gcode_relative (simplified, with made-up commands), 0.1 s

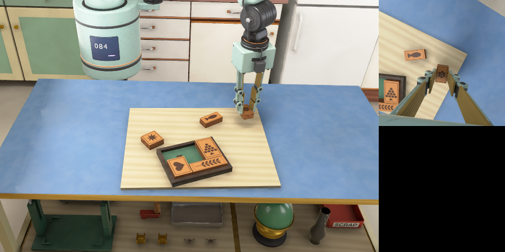R 583 579 98, 1 1 -100, -33 94 1, 37. Camera 1757 338 924, -79 3 -62, 1 100 3

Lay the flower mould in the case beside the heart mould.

G91 G1 X13.6 Y-18.1 Z2.3 A-0.1 B0.2 C0.3 S27.6
